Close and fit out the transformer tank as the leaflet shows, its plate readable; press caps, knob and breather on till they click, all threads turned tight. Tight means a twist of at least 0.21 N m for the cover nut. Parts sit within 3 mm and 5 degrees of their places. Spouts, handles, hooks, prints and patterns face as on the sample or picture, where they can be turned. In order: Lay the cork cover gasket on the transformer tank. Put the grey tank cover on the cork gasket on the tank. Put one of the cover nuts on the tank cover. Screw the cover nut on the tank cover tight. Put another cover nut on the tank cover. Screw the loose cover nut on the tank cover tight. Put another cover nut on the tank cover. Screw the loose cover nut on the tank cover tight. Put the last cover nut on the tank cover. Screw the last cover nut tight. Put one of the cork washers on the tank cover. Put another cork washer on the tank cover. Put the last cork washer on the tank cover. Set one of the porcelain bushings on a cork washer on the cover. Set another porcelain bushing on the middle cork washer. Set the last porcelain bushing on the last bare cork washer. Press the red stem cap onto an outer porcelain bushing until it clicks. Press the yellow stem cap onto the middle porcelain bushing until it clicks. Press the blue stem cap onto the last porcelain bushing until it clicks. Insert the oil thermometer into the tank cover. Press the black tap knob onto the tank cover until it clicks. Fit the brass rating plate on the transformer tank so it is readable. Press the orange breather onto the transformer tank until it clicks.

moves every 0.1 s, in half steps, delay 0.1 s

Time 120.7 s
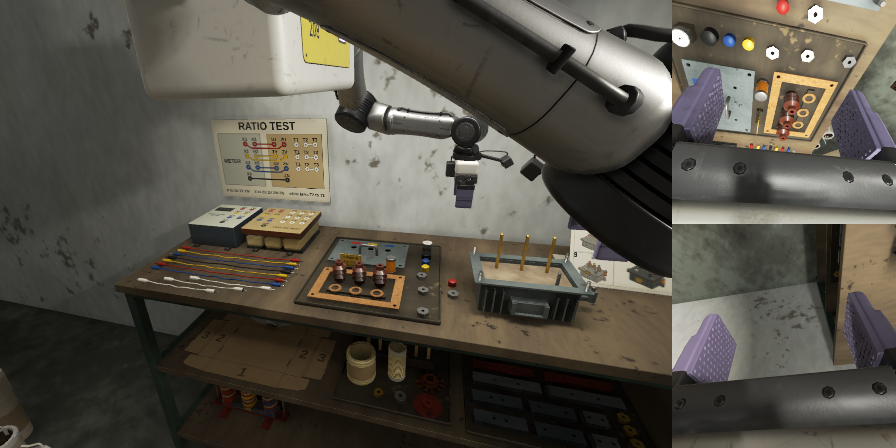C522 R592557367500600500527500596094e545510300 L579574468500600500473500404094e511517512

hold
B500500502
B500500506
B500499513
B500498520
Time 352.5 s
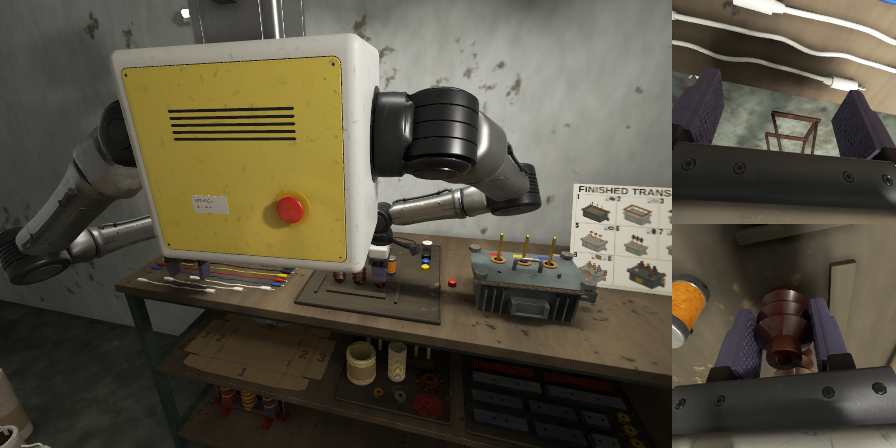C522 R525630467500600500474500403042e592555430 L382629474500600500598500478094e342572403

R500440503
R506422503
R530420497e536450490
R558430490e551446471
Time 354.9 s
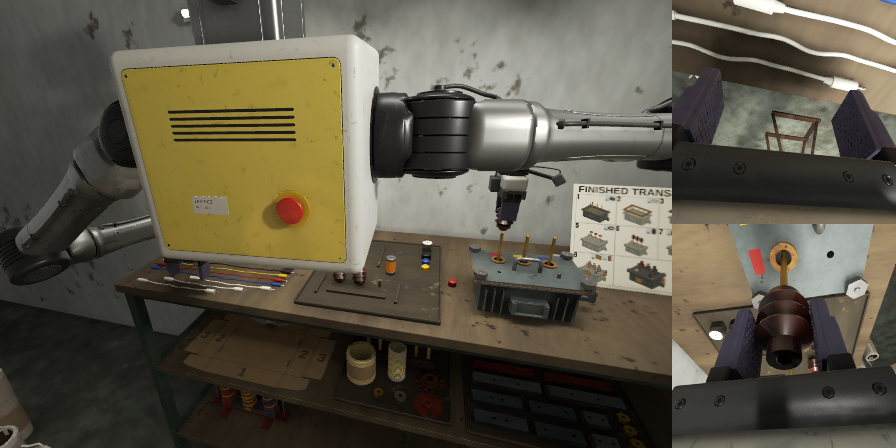C522 R604582456500600500476500403042e625521379 L382629474500600500598500478094e342572403

R500502500
R500506500
R500510500499498499500
R499510501
R500508500
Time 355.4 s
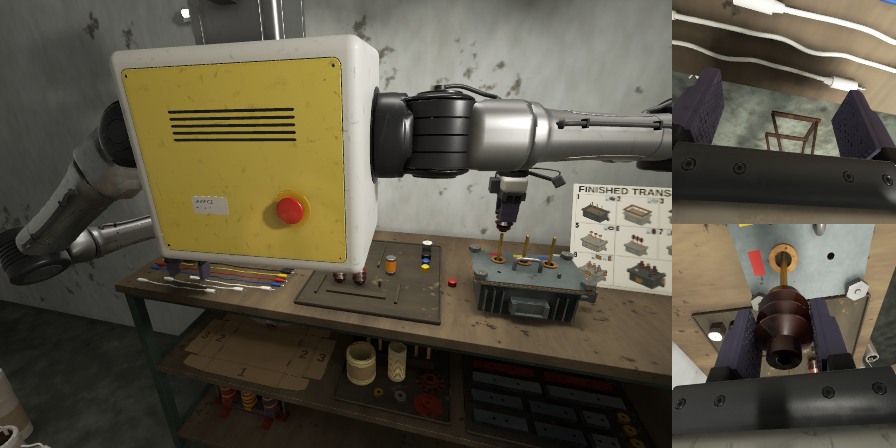C522 R604583456501600499477500403042e625522379 L382629474500600500598500478094e342572403

R500508500
R501508499
R500508500
R500508500
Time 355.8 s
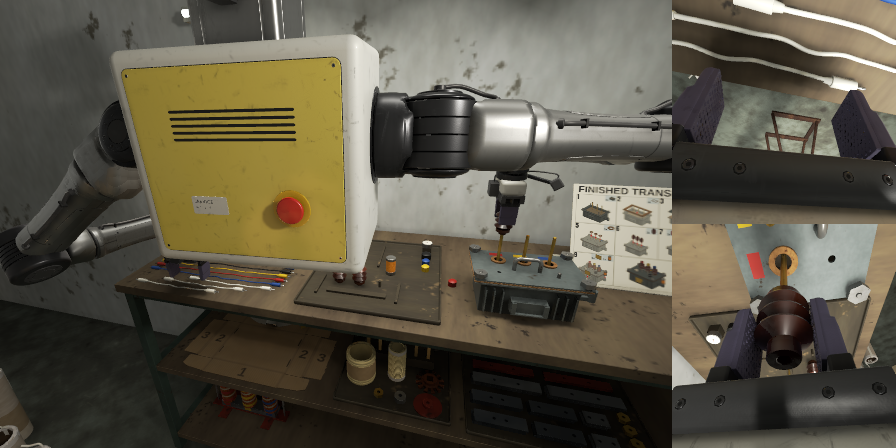C522 R604585456501600499477500403042e625522380 L382629474500600500598500478094e342572403

hold
hold
hold
R500514500
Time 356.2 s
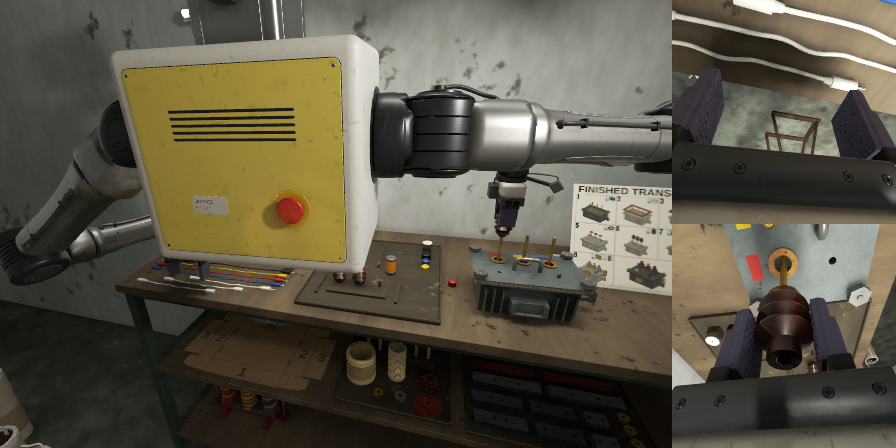C522 R604586456501600499477500403042e625522380 L382629474500600500598500478094e342572403

R500530500
R500544500
R500550500
R500552500
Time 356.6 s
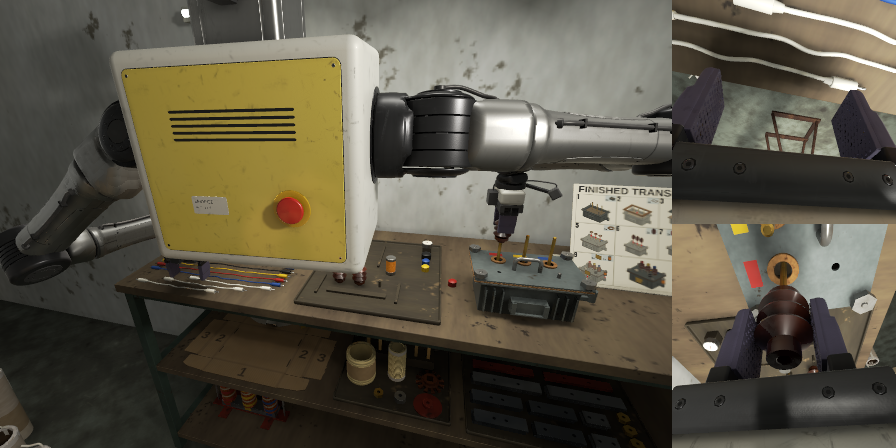C522 R604595456501600499477499403042e624525381 L382629474500600500598500478094e342572403

R500550500
R500538500
R500526500
R500518500
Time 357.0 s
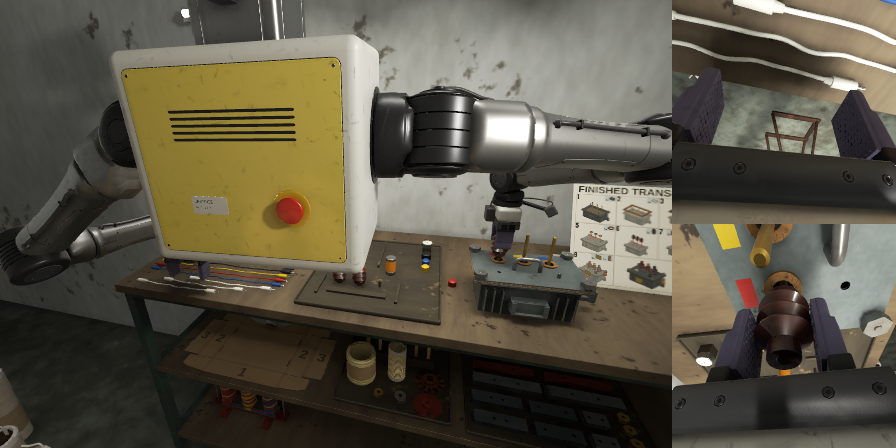C522 R604604456501600499477499403042e624528383 L382629474500600500598500478094e342572403

R500514500
R500508500
hold
hold
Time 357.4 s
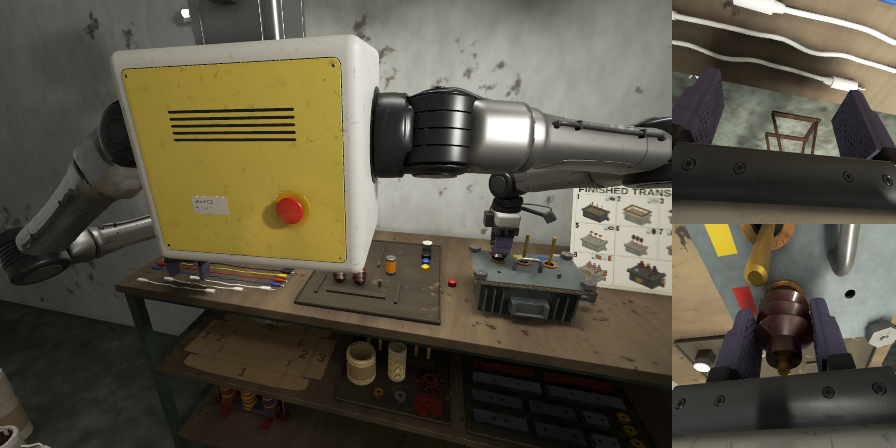C522 R604606456501600499477500403042e624528384 L382629474500600500598500478094e342572403

hold
R500500500499500501510
hold
hold
hold
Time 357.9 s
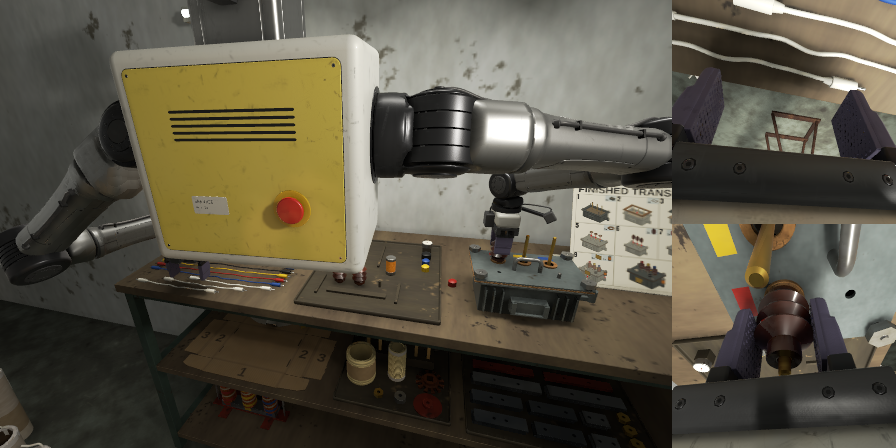C522 R604606456500600499477499403052e624528384 L382629474500600500598500478094e342572403

hold
hold
R500490500
R500476500e503482497
R490460502500502500503e503480497
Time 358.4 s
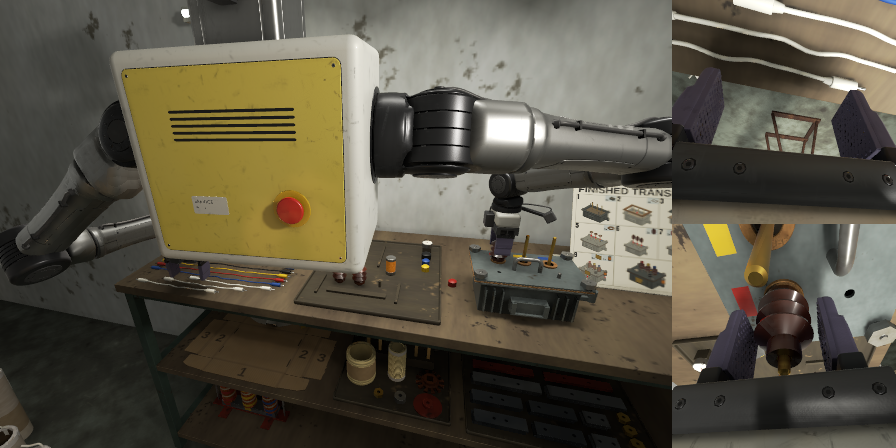C522 R604603456500600499477499403052e624527384 L382629474500600500598500478094e342572403

R468448506
R438462511500500500500
R414492516
R402516516
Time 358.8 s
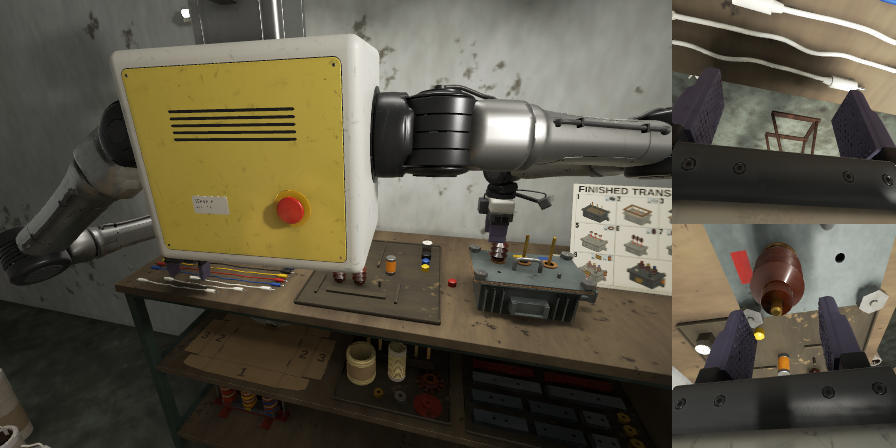C522 R595596458501600499476499403055e623526387 L382629474500600500598500478094e342572403

R399524516
R397524517
R399524519e476526568
R400524517501500501500e470524571
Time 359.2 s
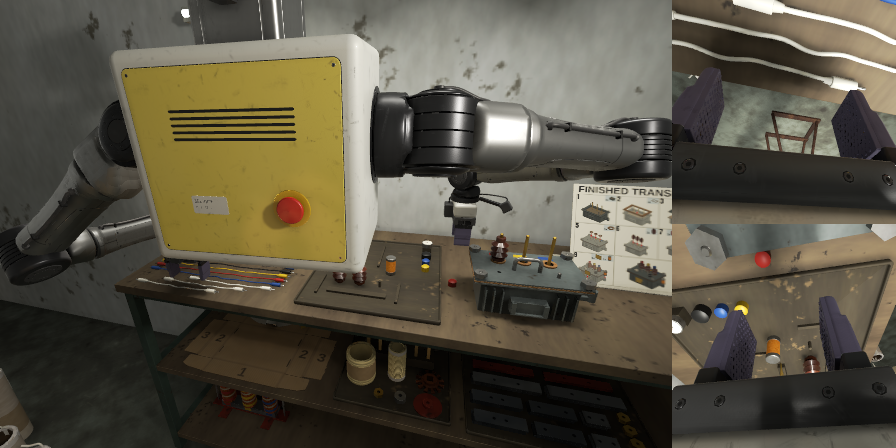C522 R570602462501600499476499403055e619532401 L382629474500600500598500478094e342572404

R399526516e466524572
R399526516
R400524517
R400524517
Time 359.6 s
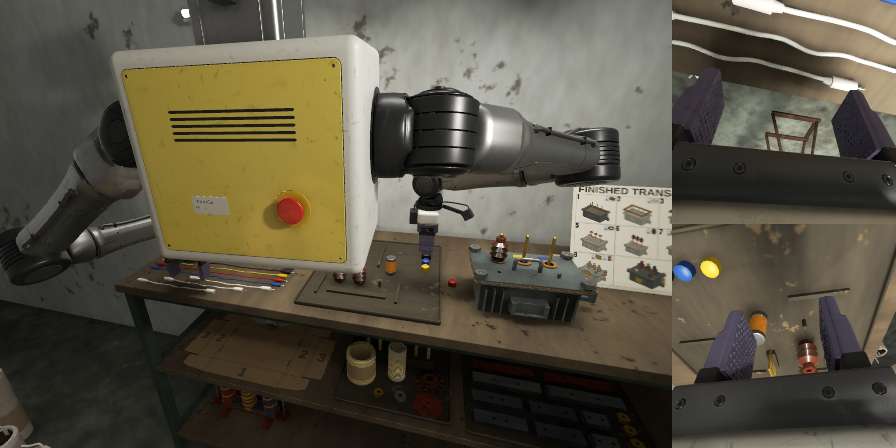C522 R551606465500600499476500403055e610538417 L382629474500600500598500478094e342572404

R400524517
R400524517
R400524517
R402524516
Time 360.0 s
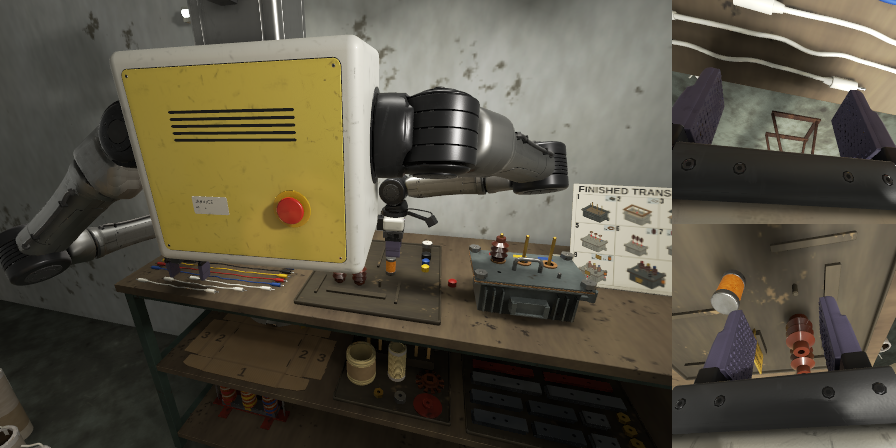C522 R526612469500600499476499403055e596547432 L382629474500600500598500478094e342572404

R409526514e430528553
R428526513
R458528507
R483522501
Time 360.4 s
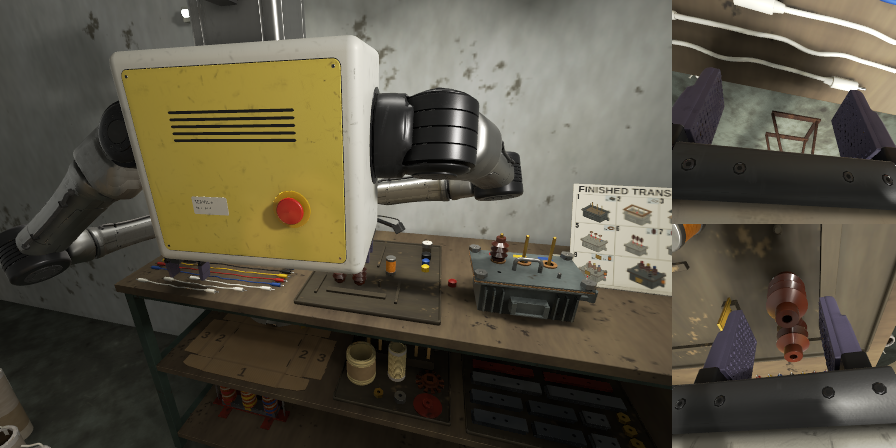C522 R511617472500600499476499403055e584552440 L382629474500600500598500478094e342572404

R497512500
hold
hold
hold
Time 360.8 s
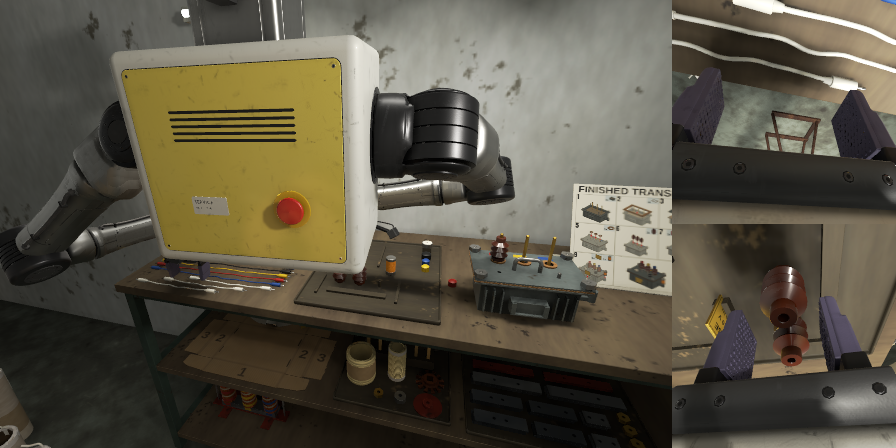C522 R510620472500600500476500403055e583553440 L382629474500600500598500478094e342572404

R500508500501502501500
R499520501503504500500
R499536501500504500500
R499546499
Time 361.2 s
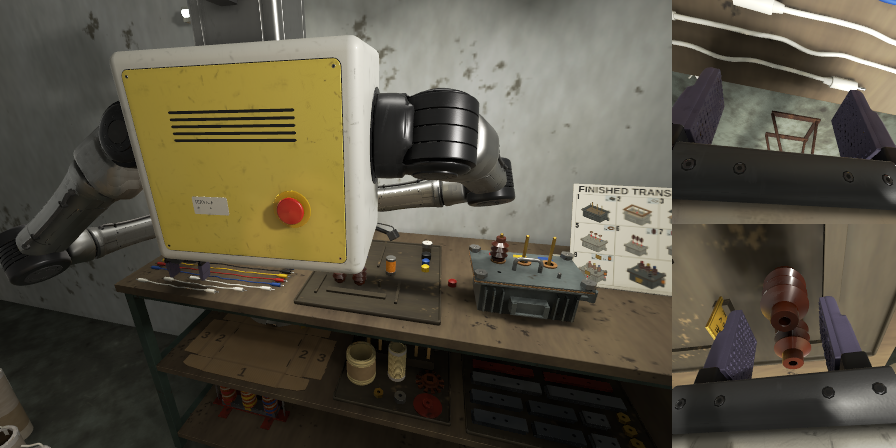C522 R510624472500600500474500403055e582556440 L382629474500600500598500478094e342572404

R501542499
R500528500
R500512500
R500504500
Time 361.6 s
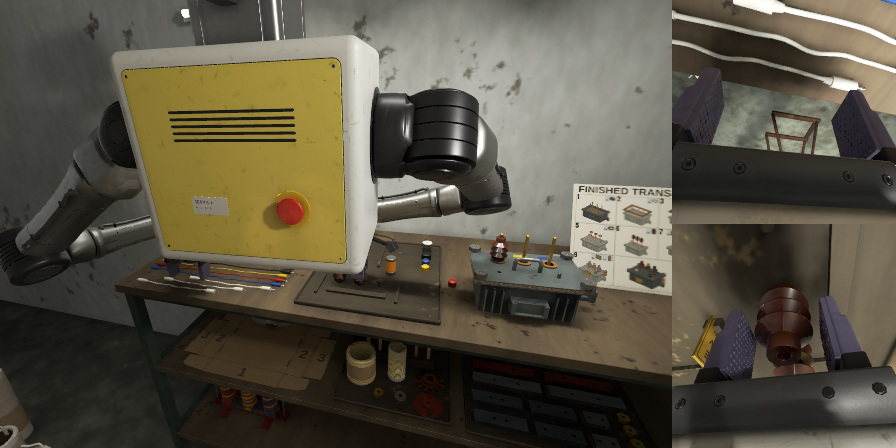C522 R510630472500600500474500403055e581559439 L382629474500600500598500478094e342572404

hold
R500500500500500500460
R500500500500500500460
R500500500500500500460
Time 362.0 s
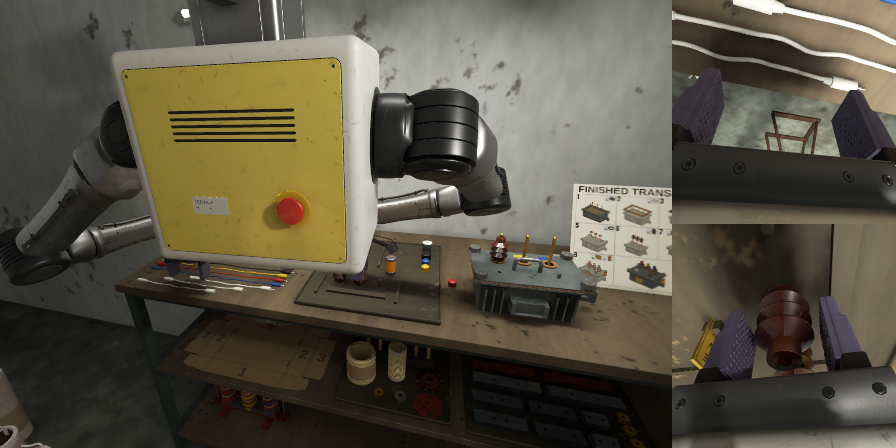C522 R510631472500600500474500403051e581559439 L382629474500600500598500478094e342572404

R500500500500500500460
R500500500500500500460
R500500500500500500490
R500500500500500500490
R500500500500500500490
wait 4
R500482500
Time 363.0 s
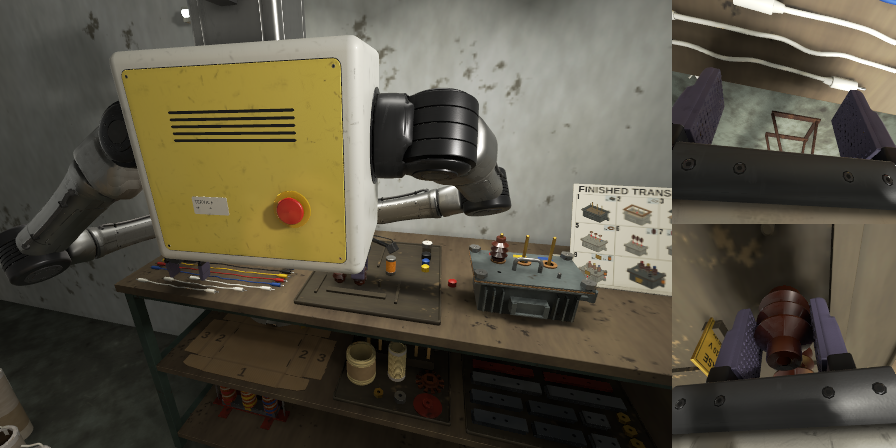C522 R510631472500600500474500403042e581559439 L382629474500600500598500478094e342572404

R500460500
R501432501
R506414500e520452510
R531410496e540444498
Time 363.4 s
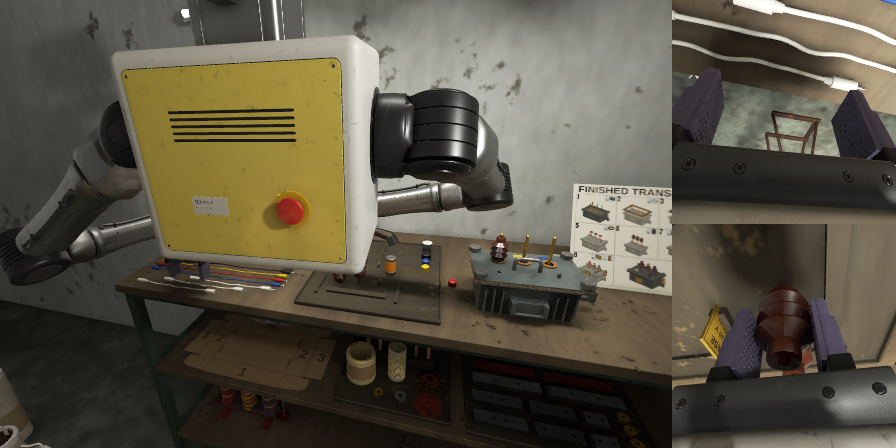C522 R511617472500600500474500403042e584552440 L382629474500600500598500478094e342572403

R560420490e558446478
R586442484
R597458480
R601466481500498500500
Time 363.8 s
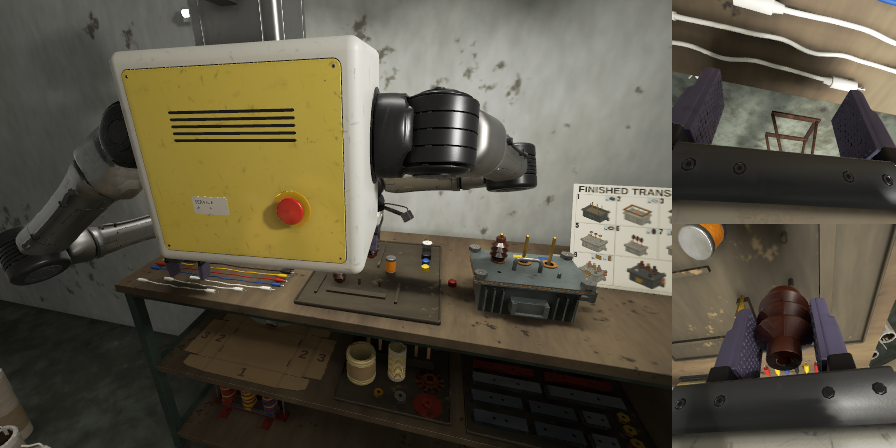C522 R527604469500600500474500403042e598542431 L382629474500600500598500478094e342572403

R603468483
R604468481
R602468480
R601468481e549460423
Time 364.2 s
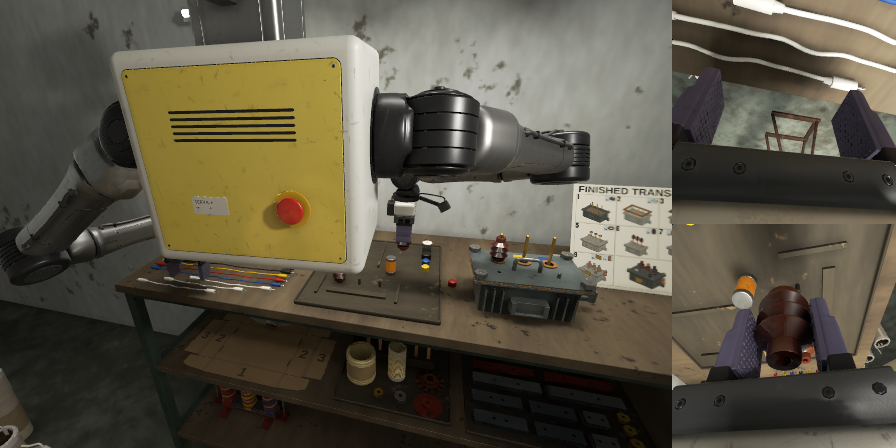C522 R547598465499600501475500403042e613535415 L382629474500600500598500478094e342572403

R603468483e542458425
R604468481
R604466481
R604466481500498500500
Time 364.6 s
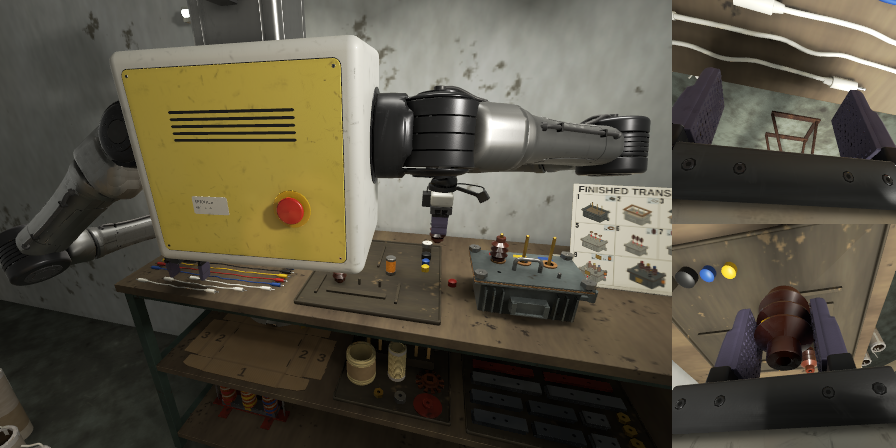C522 R569591461499600500475500403042e621527397 L382629474500600500598500478094e342572403

R601468481
R601468481
R604468481
R604466481
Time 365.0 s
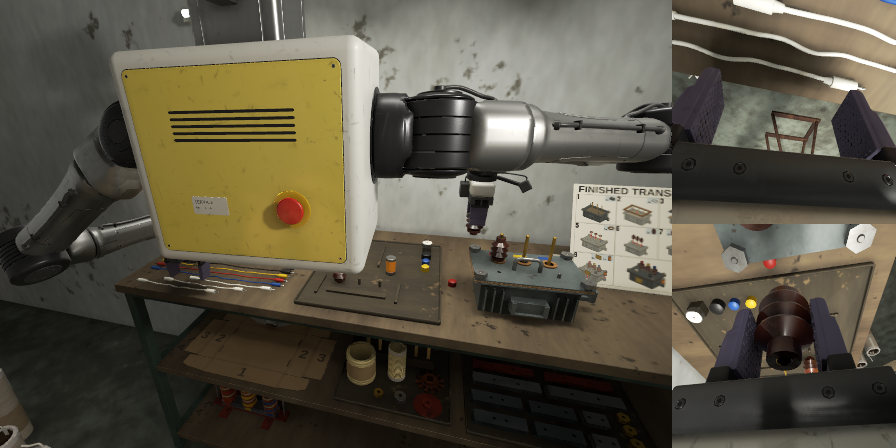C522 R592584457499600500476500403042e625522382 L382629474500600500598500478094e342572403

R601468481
R597478483
R590492485
R559512489
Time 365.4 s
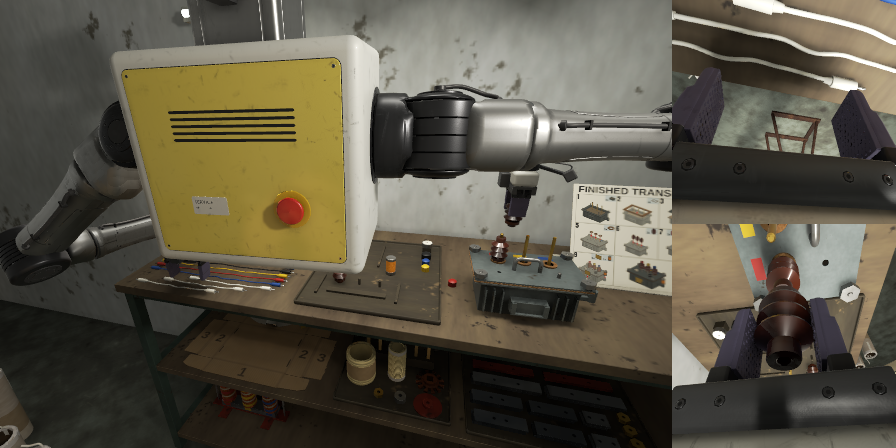C522 R616578453499600500476500403042e625520372 L382629474500600500598500478094e342572403

R527526495
R506522500
R500508500
hold
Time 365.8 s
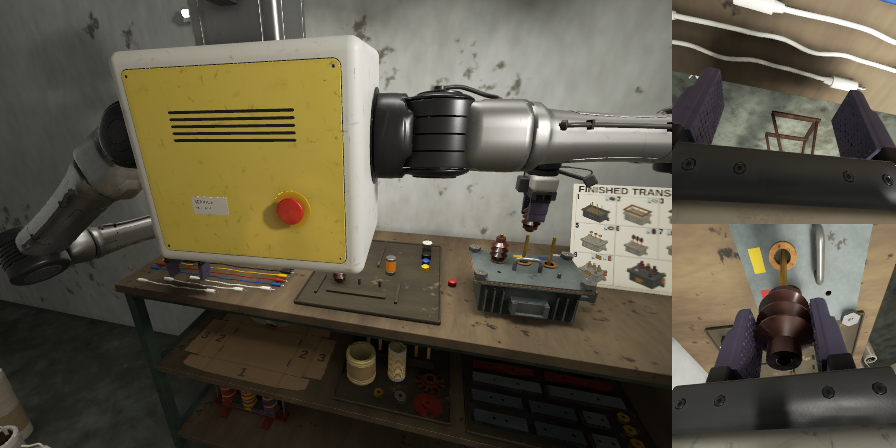C522 R619582452499600500476500403042e625521372 L382629474500600500598500478094e342572403

R500498500500498500500
hold
hold
R500500500
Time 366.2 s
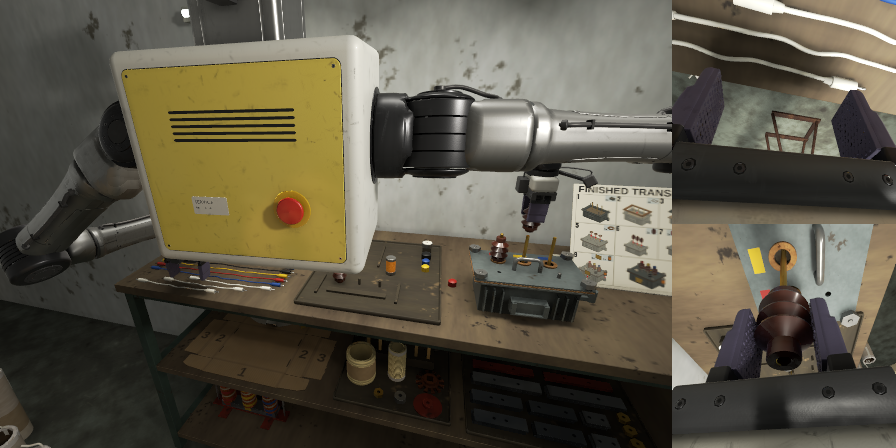C522 R619582452499600500477500403042e625521372 L382629474500600500598500478094e342572404

R500504500499500499500
R500510500
R500512503
R500510503
R500508500
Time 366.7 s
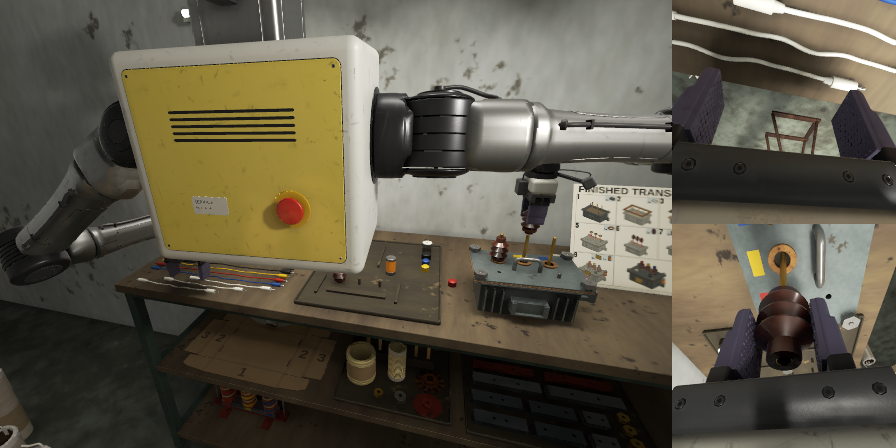C522 R619584453500600500477500403042e625521373 L382629474500600500598500478094e342572404

R500508500
R500508500
R500508500
R501506499
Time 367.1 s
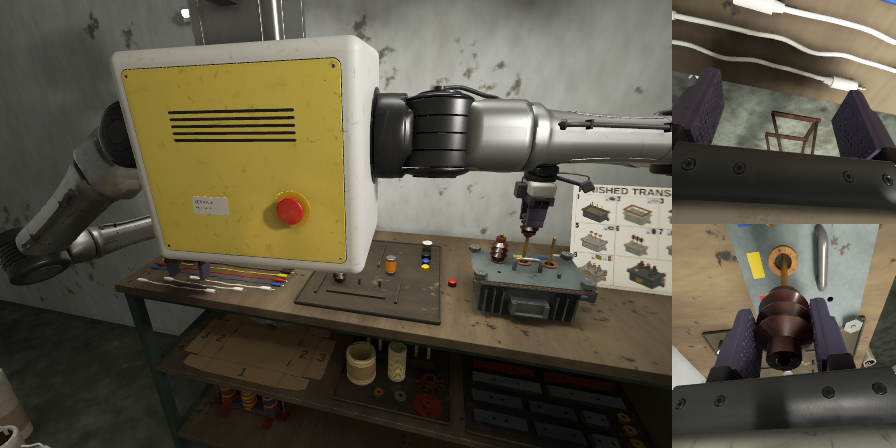C522 R619586453500600500477500403042e625522373 L382629474500600500598500478094e342572404

hold
R500500500
hold
hold
R500514500
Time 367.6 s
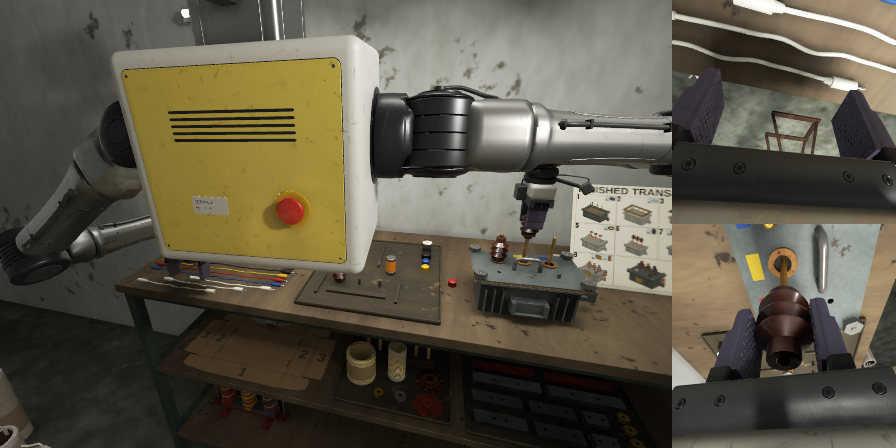C522 R619587452500600500477500403042e625522373 L382629474500600500598500478094e342572404

R500530500e500500508
R500544500
R501550501
R500554500
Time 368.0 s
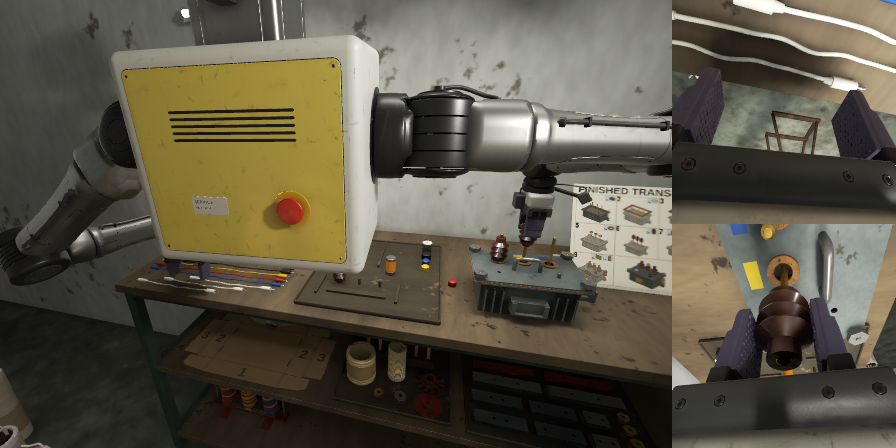C522 R619597452500600500477500403042e625523375 L382629474500600500598500478094e342572404

R500550500
R500538500
R500526500
R500516500
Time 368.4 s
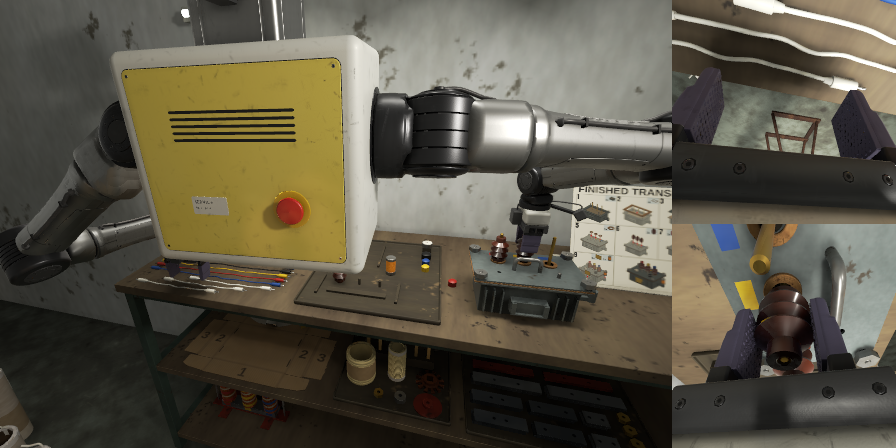C522 R619604453500600500477500403042e625526378 L382629474500600500598500478094e342572404

R500514500
R500508500
hold
hold
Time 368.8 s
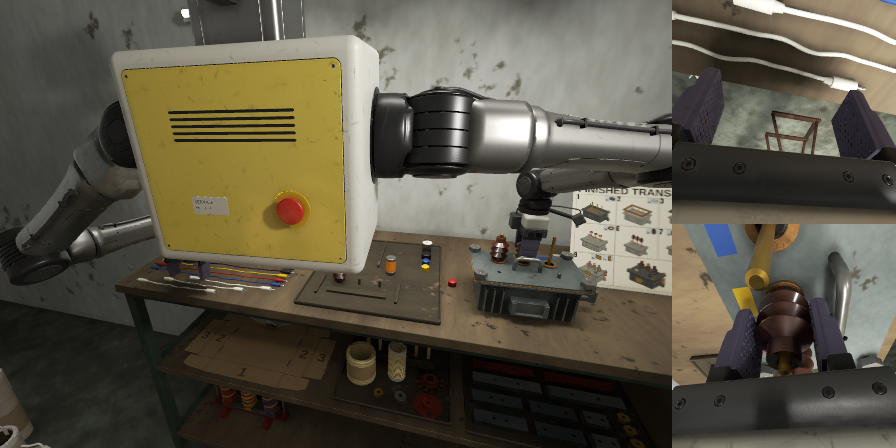C522 R619606453500600500477500403042e625526378 L382629474500600500598500478094e342572404

R500500500500500500510
hold
hold
hold
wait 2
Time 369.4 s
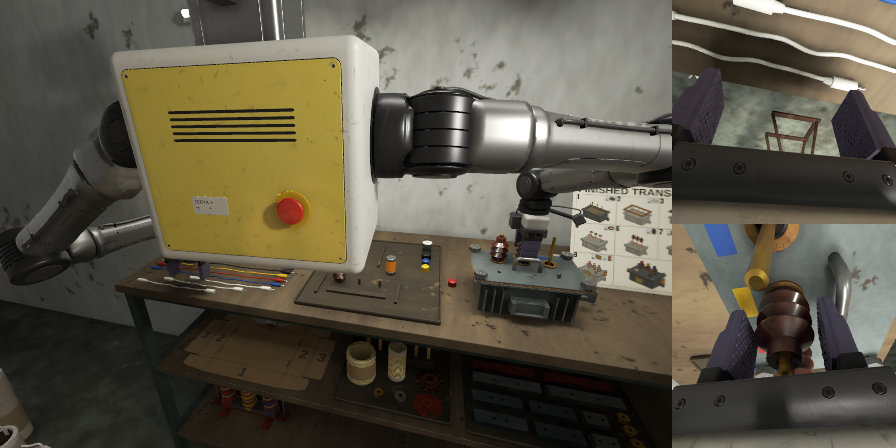C522 R619606453500600500477500403052e625526378 L382629474500600500598500478094e342572404

R500492500
R500476500
R493454502500500500503
R478434504
R451438509
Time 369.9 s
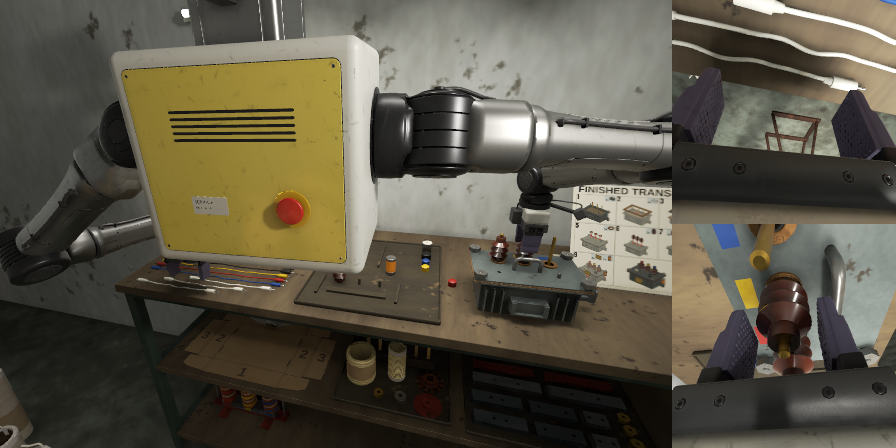C522 R617597453500600500477500403052e625524376 L382629474500600500598500478094e342572404

R421460515
R402486521
R396504521e494508551
R396514519e491510557
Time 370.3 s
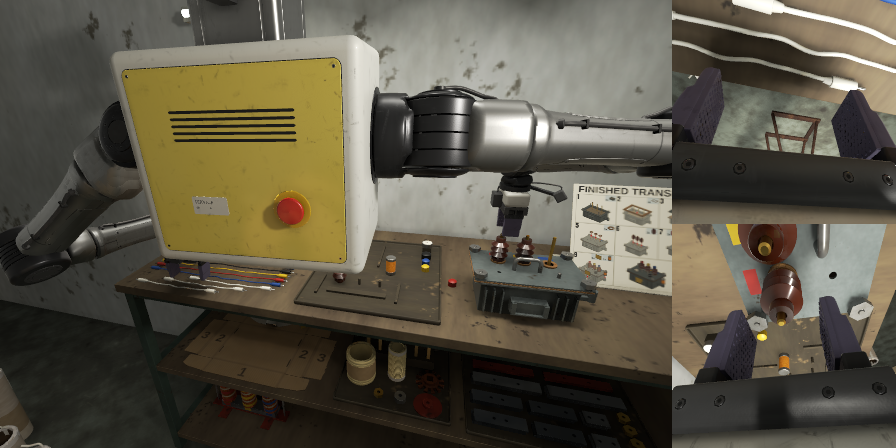C522 R600592456500600500477500403055e624525383 L382629474500600500598500478094e342572404

R398516520e488516560
R396518519e483518569
R396518521
R398518520
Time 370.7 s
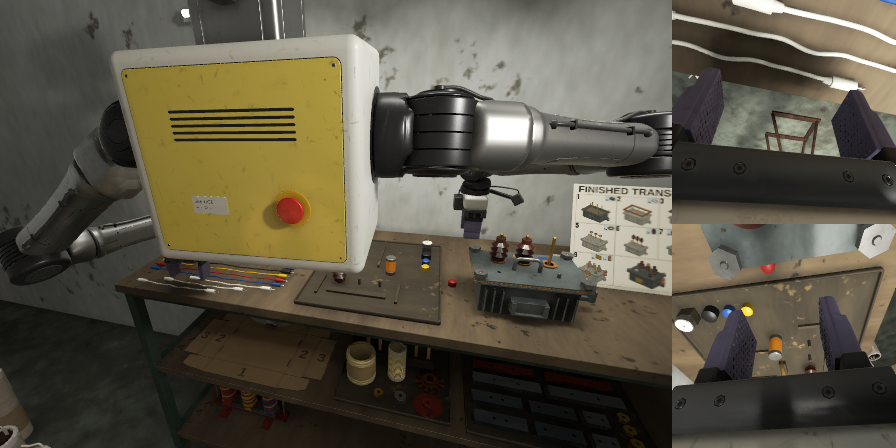C522 R578595460500600500477500403055e621528397 L382629474500600500598500478094e342572404

R398518520
R396516519
R398516520
R398518520
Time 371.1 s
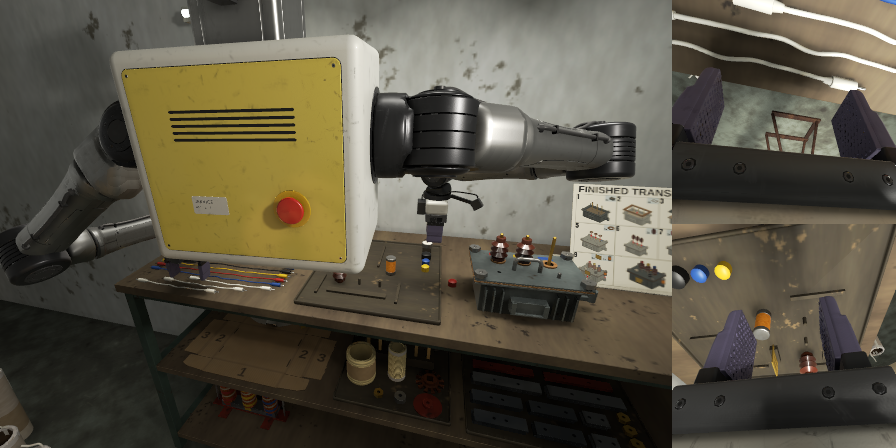C522 R553599465500600500477500403055e613535413 L382629474500600500598500478094e342572404

R398518520e447524579
R398516520
R398516520
R398516520
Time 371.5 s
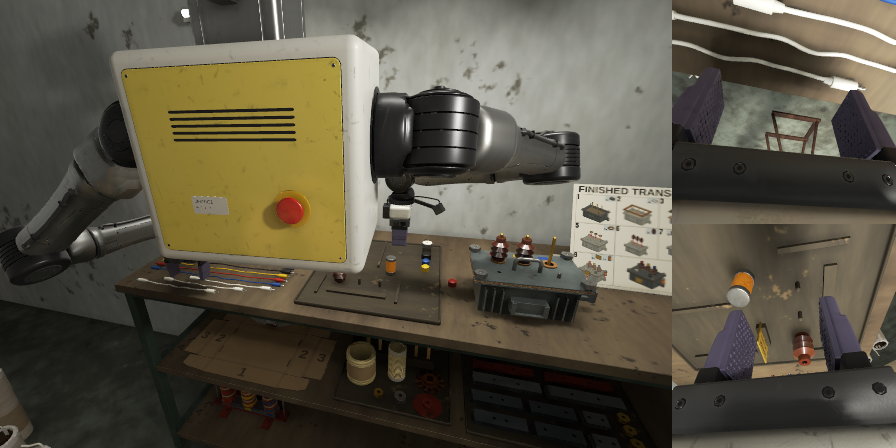C522 R533603469500600500477500403055e600541430 L382629474500600500598500478094e342572404

R398516520
R398518520
R398522520
R407534518e417526546
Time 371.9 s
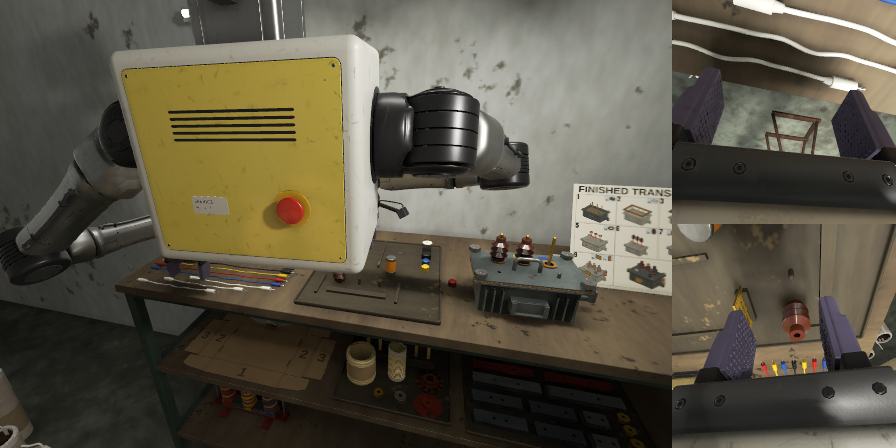C522 R511607473500600500477500403055e582548443 L382629474500600500598500478094e342572404

R423550516
R447554511
R473548503
R494532500
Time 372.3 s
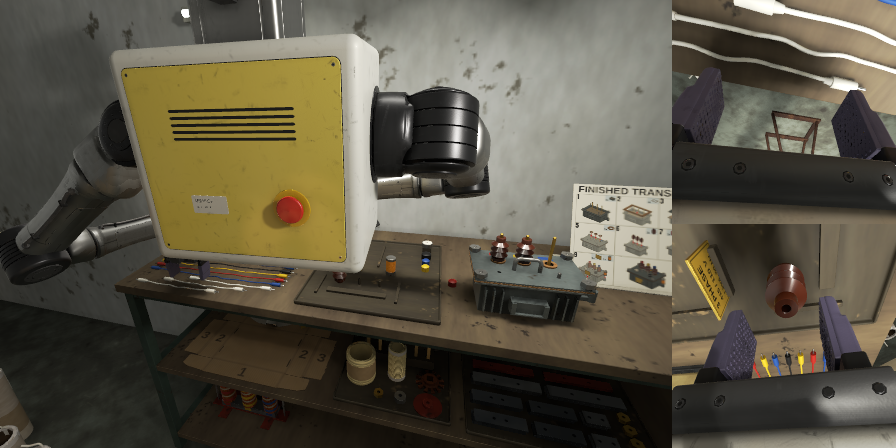C522 R496617476500600499477499403055e570554448 L382629474500600500598500478094e342572403

hold
R501502501
hold
hold
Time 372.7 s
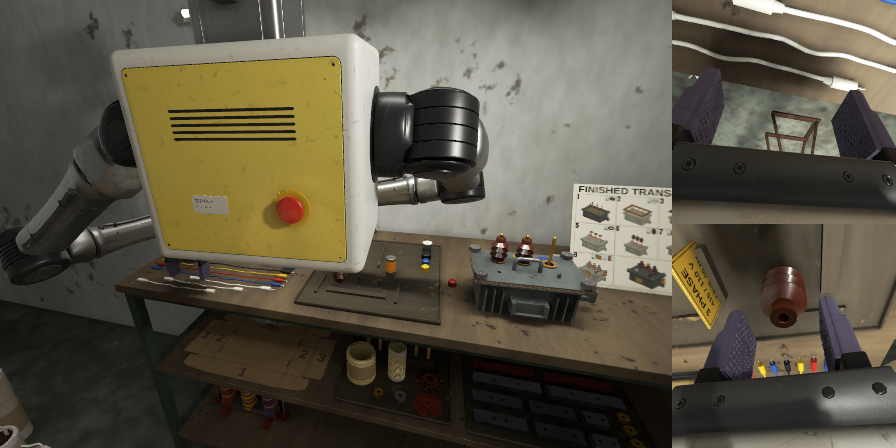C522 R495620476500600500477500403055e570555447 L382629474500600500598500478094e342572403

R500508500500504500500
R499518501501506499500
R497536500
R499548501500502500500
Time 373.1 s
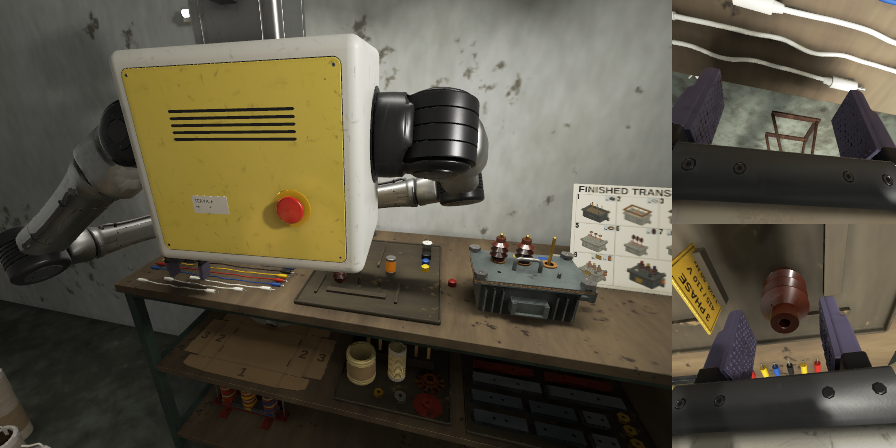C522 R495624476500600500474500403055e568557447 L382629474500600500598500478094e342572403

R500542500
R500530500
R500514500
hold
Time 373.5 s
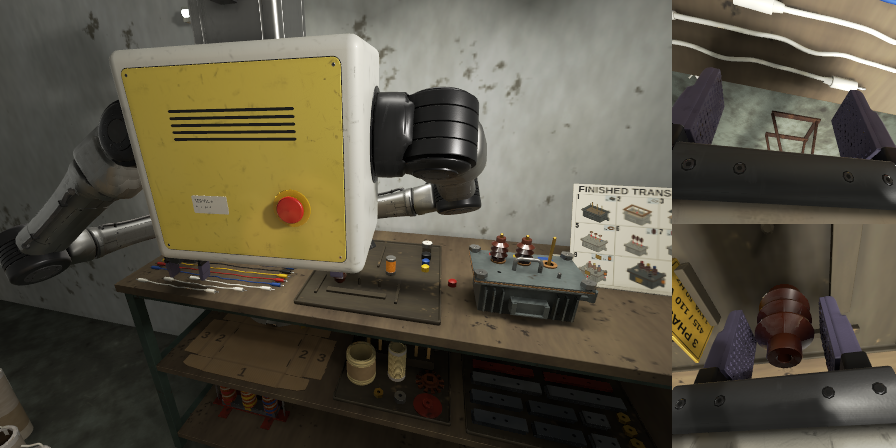C522 R495631476500600500474500404055e567561445 L382629474500600500598500478094e342572403

hold
R500500500500500500460
R500500500500500500460
R500500500500500500460
hold
R500500500500500500460
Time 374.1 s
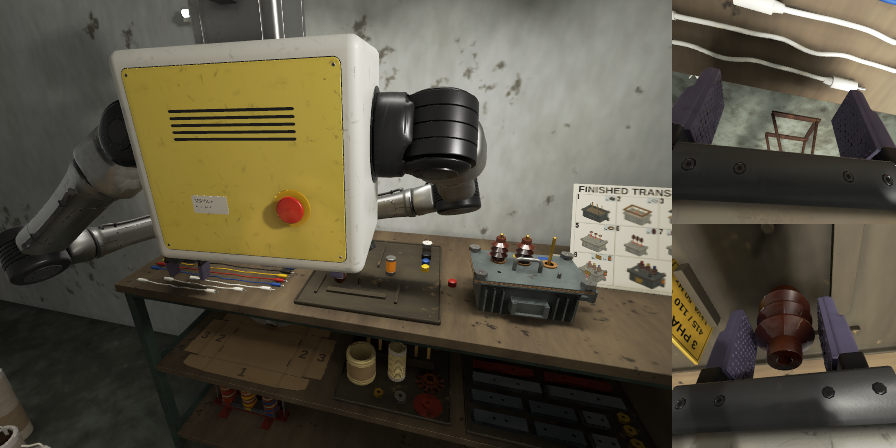C522 R495631476500600500474500404044e567561445 L382629474500600500598500478094e342572403

R500500500500500500490
R500500500500500500490
R500500500500500500490
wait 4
R500484500
R500462500
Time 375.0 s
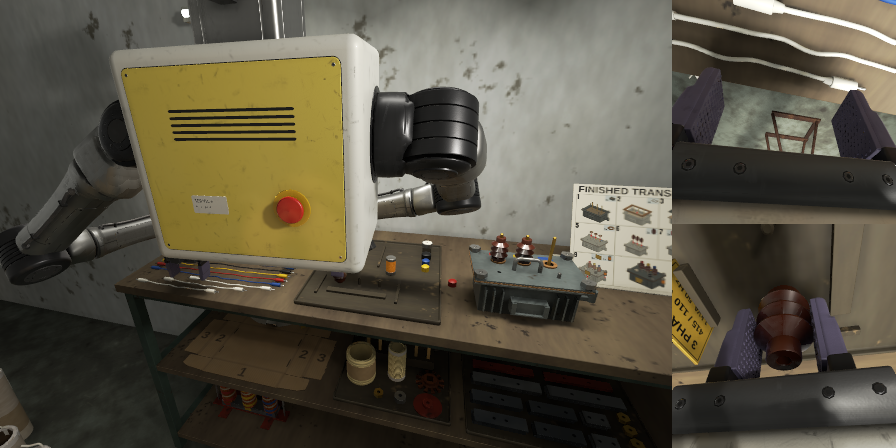C522 R495631476500600500474500404042e567560446 L382629474500600500598500478094e342572403

R501434501
R506414500e522454515
R529412494e541448505
R556424489e562450489
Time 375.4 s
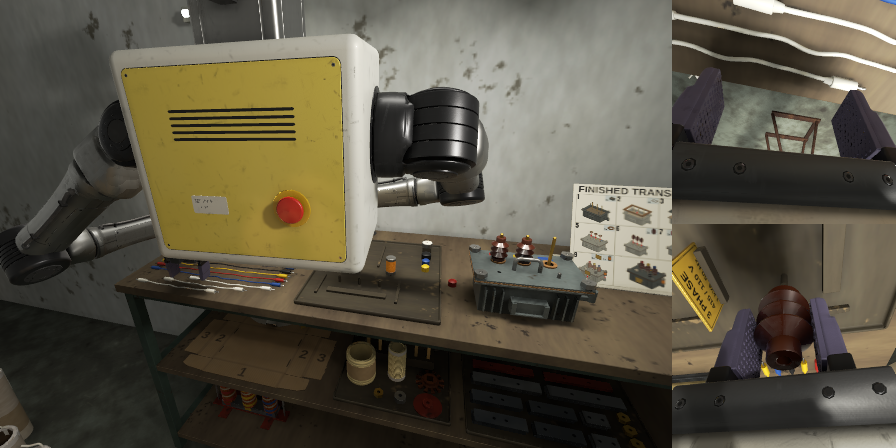C522 R496615476500600501474501403042e573552447 L382629474500600500598500478094e342572403

R581444482
R597460480
R601470479
R601474479
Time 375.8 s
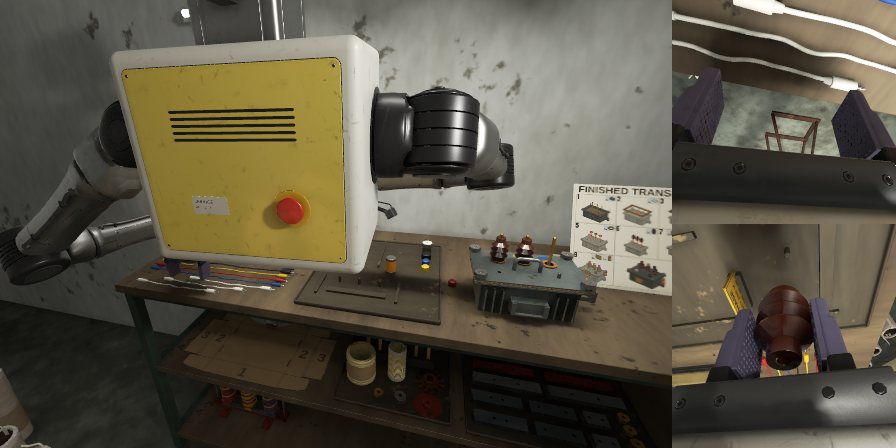C522 R517603472500600500474500404042e591544438 L382629474500600500598500478094e342572403

R602472480500498500500
R601472481
R602472480
R601472479e560462425
